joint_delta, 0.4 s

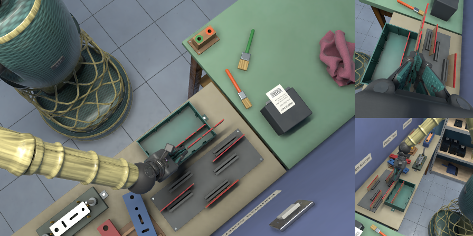R joints 145 6 20 106 34 -32 84, 736 42 151, 11 58 -81, 98 -18 0, 2. Torso joints 583. Camera 813 -39 1343, -13 14 -98, 75 67 -1

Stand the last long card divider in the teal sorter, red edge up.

R540549507626508568461498
